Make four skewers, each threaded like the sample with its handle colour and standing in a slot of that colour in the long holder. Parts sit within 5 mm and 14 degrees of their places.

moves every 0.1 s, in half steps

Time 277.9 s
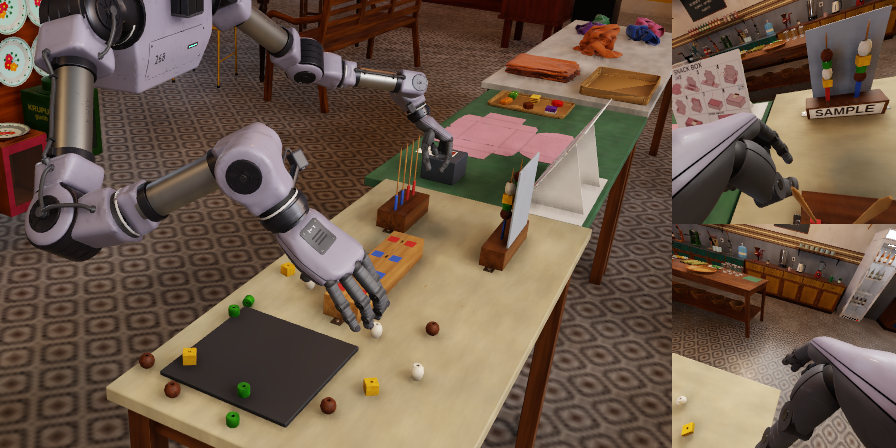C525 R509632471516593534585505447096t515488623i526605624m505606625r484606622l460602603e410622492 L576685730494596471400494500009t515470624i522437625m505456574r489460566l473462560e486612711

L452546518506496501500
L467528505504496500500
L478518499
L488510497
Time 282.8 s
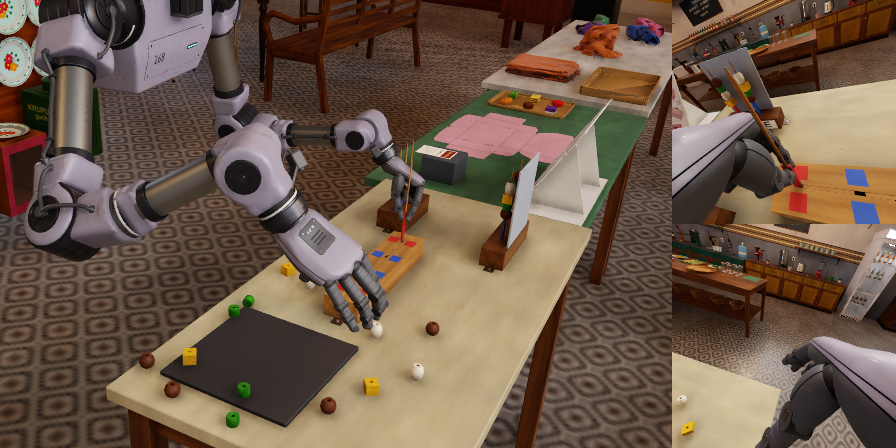C525 R509632471515593534585505447096t515488623i526605624m505606625r484606622l460602603e410622492 L551686654496596473400495497000t515460624i521447625m505455564r488458557l472461552e449645683

L500516500
hold
hold
hold
L500518500
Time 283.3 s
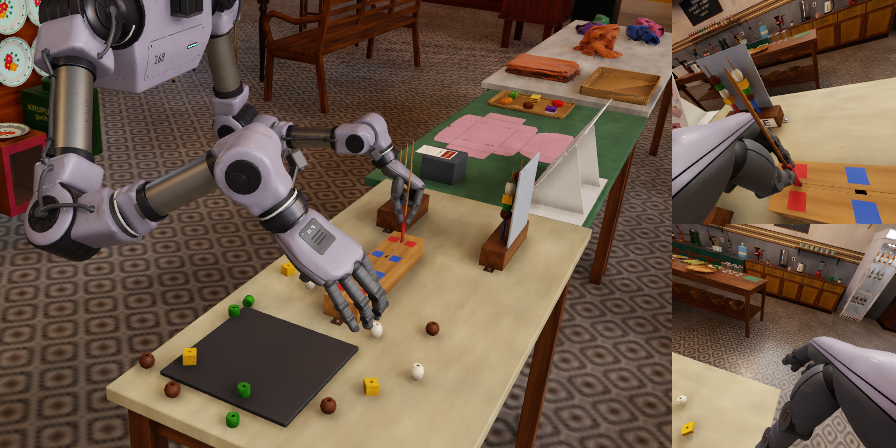C525 R509632471515593534585505447096t515488623i526605624m505606625r484606622l460602603e410622492 L551688654496596473400495497000t515460624i521447625m505456564r488458557l472461552e448645682

L500534500
L498534499
L501524498t502494499i499506498
L500516500t501498499i500502499
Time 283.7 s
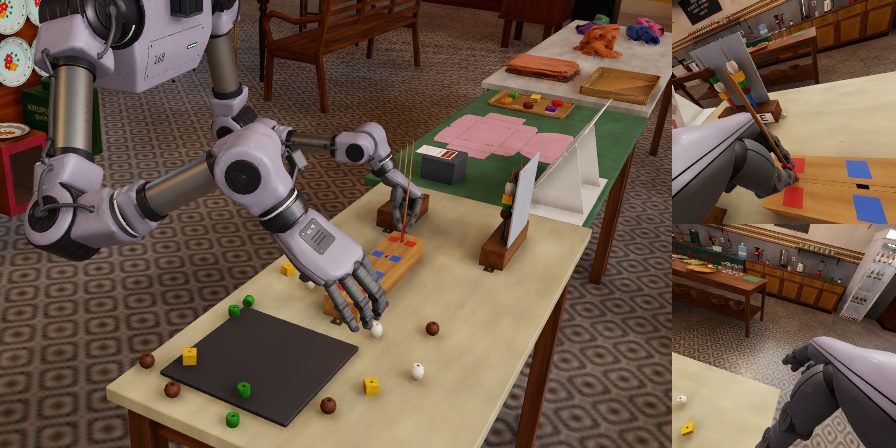C525 R509632471515593534585505447096t515488623i526605624m505606625r484606622l460602603e410622492 L551694654496596473400495497000t515461624i521447626m505455564r488458557l472461552e448646680

L500508500t500501500i500499500
hold
L500502500t500501500i500499500
Lt500501500i500499500
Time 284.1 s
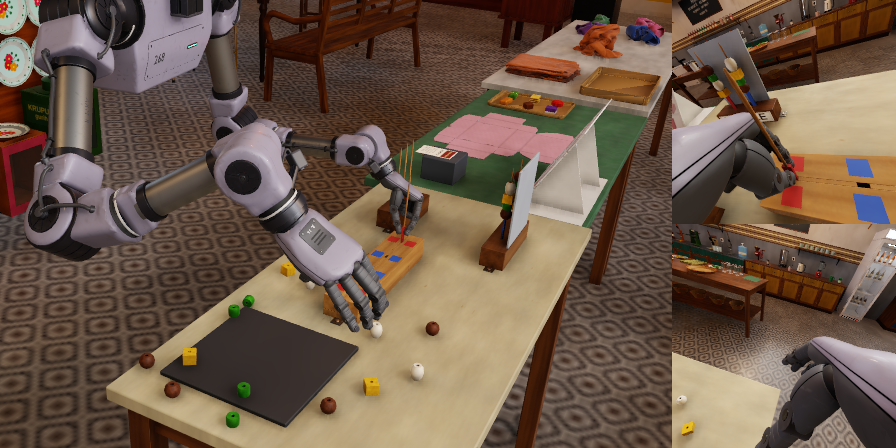C525 R509632471515593534585505447096t515488623i526605624m505606625r484606622l460602603e410622492 L551695654496596473400495497000t515462624i521445626m505455564r488458557l472461552e448646680

Lt500503500i500497500
Lt500506500i500494500m500501503r500501502l500501502
Lm500501506r500501505l500501504
Lm500501507r500501506l500501505
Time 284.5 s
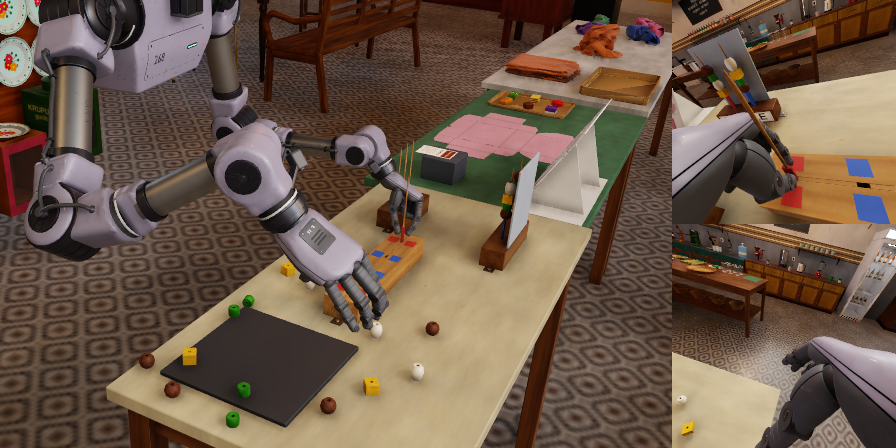C525 R509632471515593534585505447096t515488623i526605624m505606625r484606622l460602603e410622492 L551695654496596473400495497004t515467624i522441626m505456567r488459559l473462554e448646680

L500496500t501500500i500499500m500500506r500501506l500501505
L501480503t500502500i500497500m500500504
L504462511t500502500l500500502
L515454535r500500501l500500501
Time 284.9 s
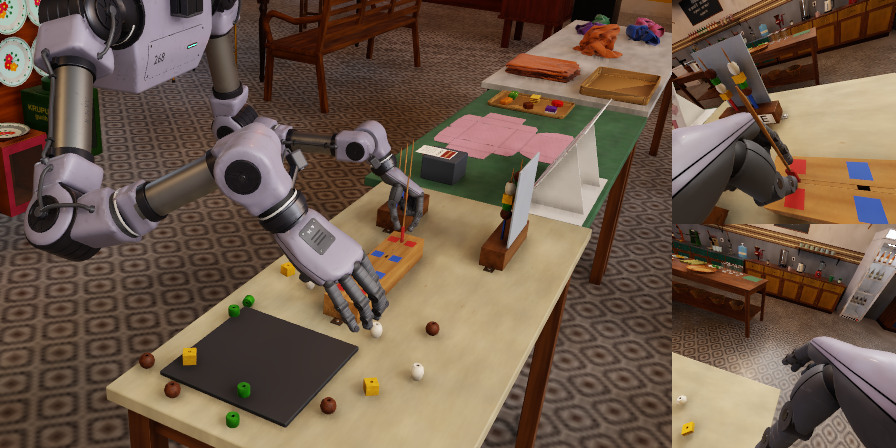C525 R509632471515593534585505447096t515488623i526605624m505606625r484606622l460602603e410622492 L551692654496596473400495497006t515468624i522438626m505457573r489460565l473462558e448645682

L526456564503500503500m500500501
L539468585
L546480593503500503500
L549488596504500502500
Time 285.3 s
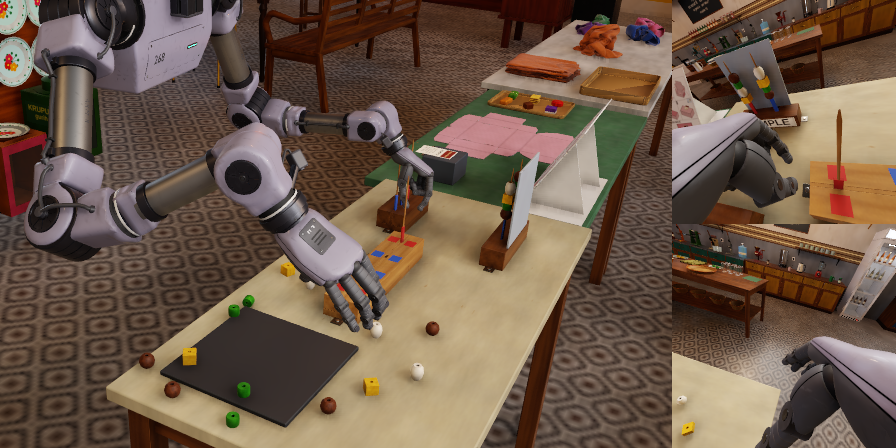C525 R509632471515593534585505447096t515488623i526605624m505606625r484606622l460602603e410622492 L559684671494597475400493497008t515470624i522437626m505457574r489460566l473462559e456638697

L550490595504500502500
L549492596504500502500
L546494597504498502500
L542500598
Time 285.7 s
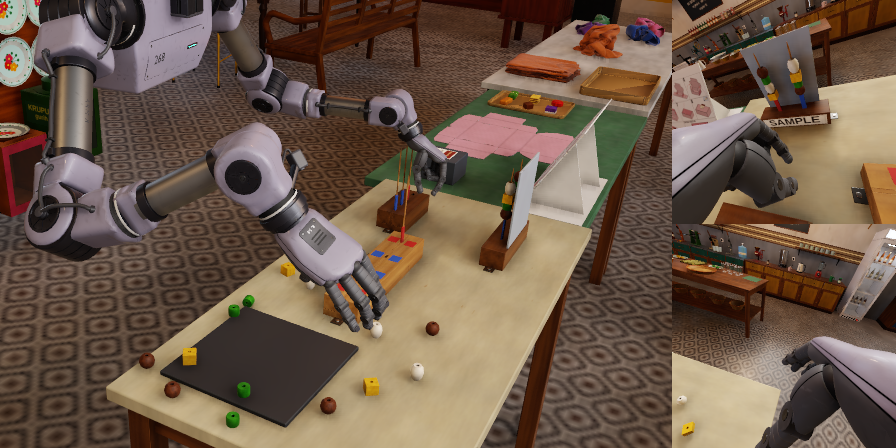C525 R509632471516593534585505447096t515488623i526605624m505606625r484606622l460602603e410622492 L569683691493597477400492497008t515470624i522437626m505457574r489460566l473462559e466629706

L538504600502500501500
L531510602
L518516602501500498500
L492526595499500497500
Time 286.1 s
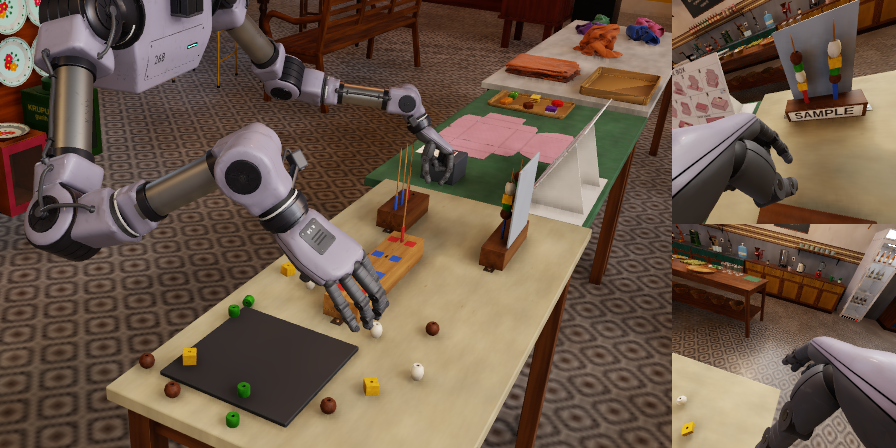C525 R509632471516593534585505447096t515488623i526605624m505606625r484606622l460602603e410622492 L575685712492597477400491497008t515470624i522437626m505457574r489460566l473462559e476622709

L468532580497500497500
L453532551497500497500
L447526525
L457518503499500497500
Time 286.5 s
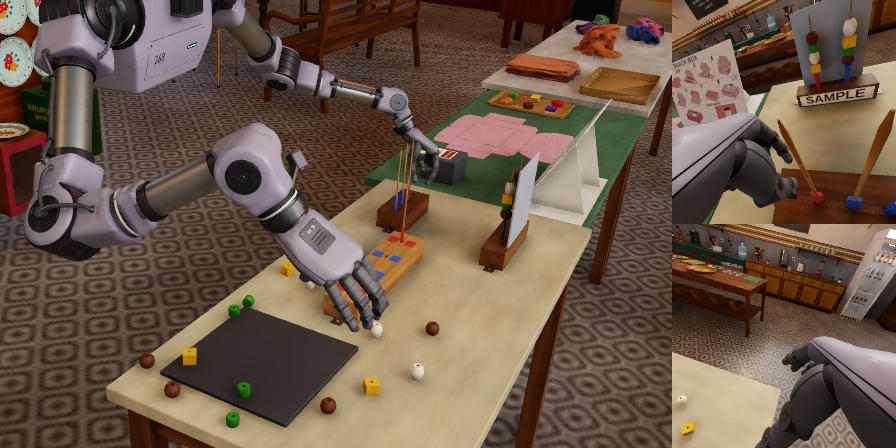C525 R509632471515593534585505447096t515488623i526605624m505606625r484606622l460602603e410622492 L568690723494597475400493497008t515470624i522437626m505457574r489460566l473462559e470618716

L470510498
L486504498
hold
hold
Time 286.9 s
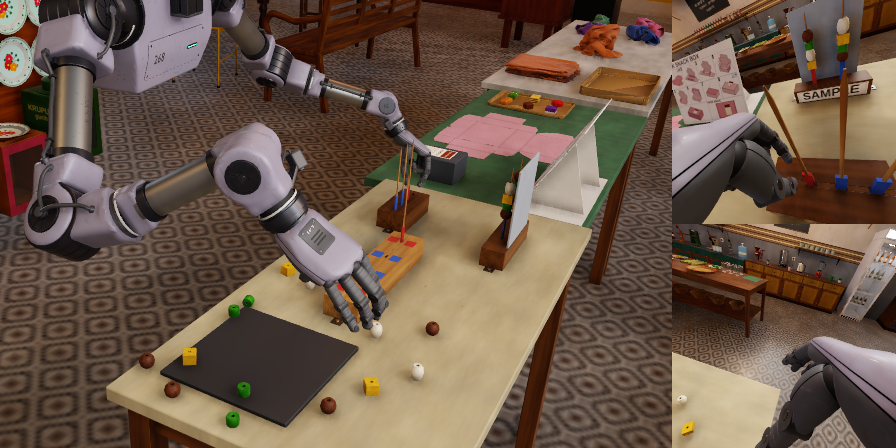C525 R509632471515593534585505447096t515488623i526605624m505606625r484606622l460602603e410622492 L563692723495597475400494497008t515470624i522437626m505457574r489460566l473462559e466618719

hold
L492510488
L485516476t501498500i500502500
L484518473t500495500i499505500
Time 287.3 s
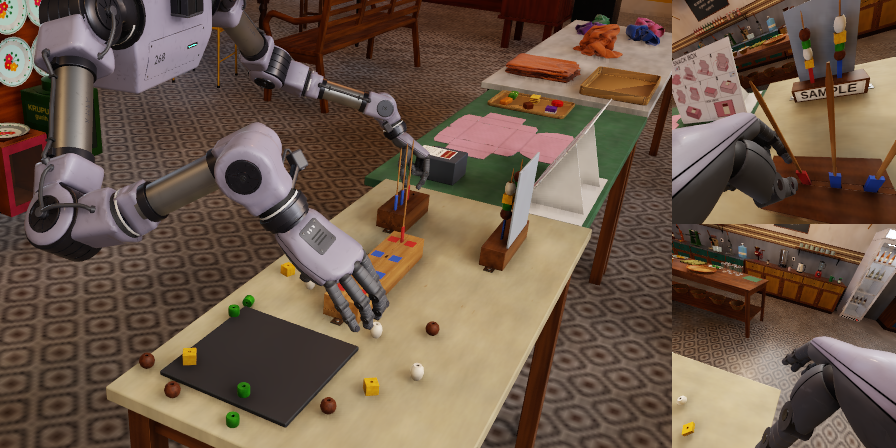C525 R509632471515593534585505447096t515488623i526605624m505606625r484606622l460602603e410622492 L562694721495597475400494497008t515470624i522437626m505457574r489460566l473462559e464619719

L489510480
L496504489t500496500i500506500
Lt500496500i499506500
Lt500496500i499506500
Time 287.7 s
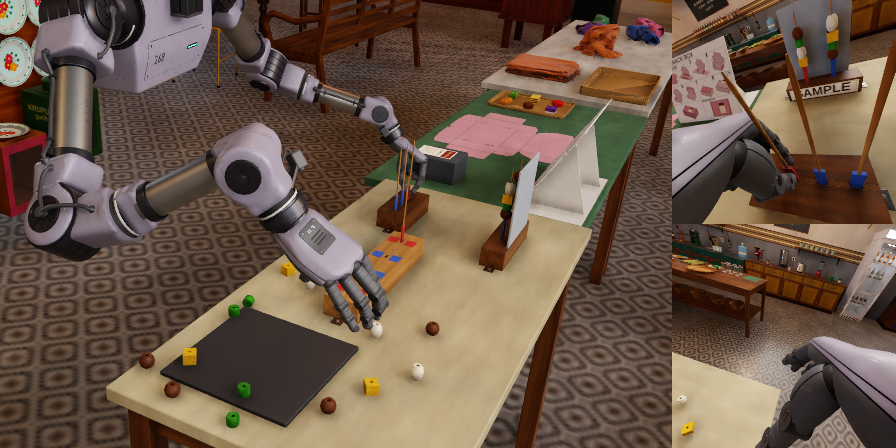C525 R509632471515593534585505447096t515488623i526605624m505606625r484606622l460602603e410622492 L560695718495597475400494497000t515464624i521444626m505457574r489460566l473462559e462620719

L500500500t500496500i499506500
Lt500496500
Lt501498499i500504498
L500498500t501494498i499508497m500500498r500500498l500500499
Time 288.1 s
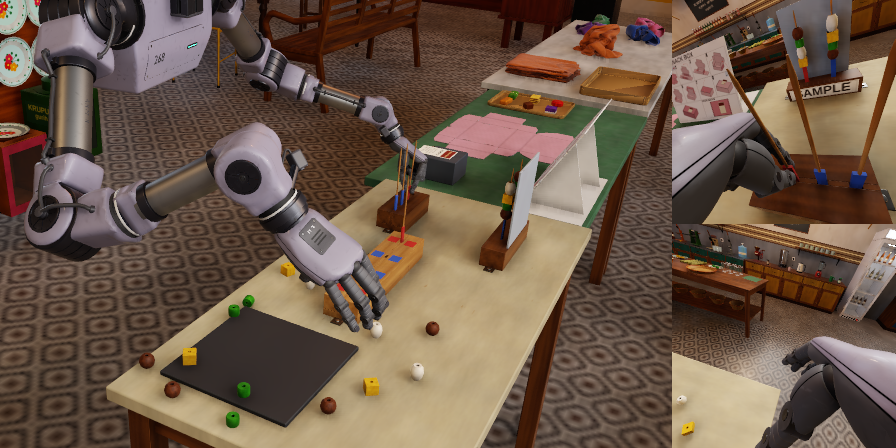C525 R509632471515593534585505447096t515488623i526605624m505606625r484606622l460602603e410622492 L560695718495597475400494497000t515462625i521447626m505457574r489460566l473462559e462620719

L500486500t501493497m500500497r500500497l500500497
L500470500t501492497i499508497m500500497
L499450502m500500497r500500497
L503436499t502493498m500500497r500500497l500500498
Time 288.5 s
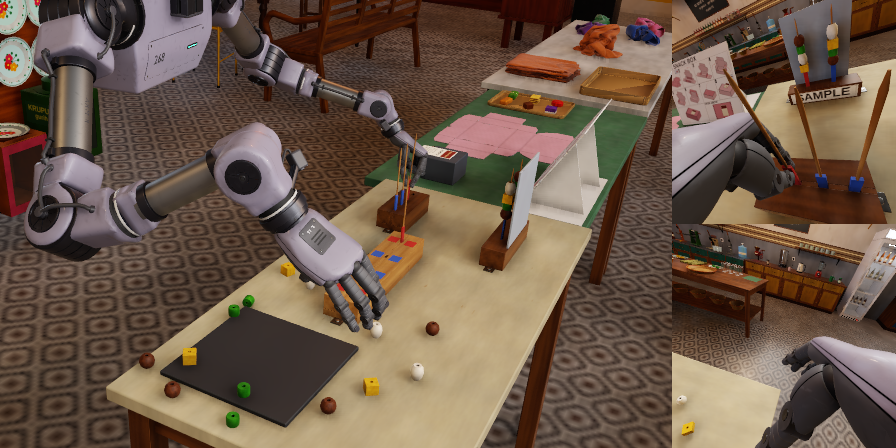C525 R509632471515593534585505447096t515488623i526605624m505606625r484606622l460602603e410622492 L560689718495597475400494497000t514462624i521449626m505457571r489460563l473462556e461616723

L518428488m500500497l500500498
L536426474m500500497r500500497l500500498
L549432454
L550444437m500500497r500499498l500499498
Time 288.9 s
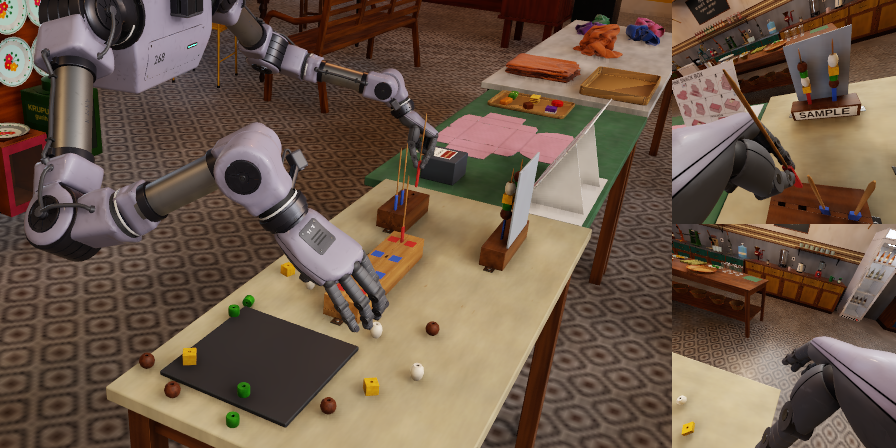C525 R509632471515593534585505447096t515488623i526605624m505606625r484606622l460602603e410622492 L567674714495597475400494497000t514462624i521449626m505457567r489460559l473462554e464612725

L539458419
L523468410
L510474404m500499499r500499499l500499499
L506476399
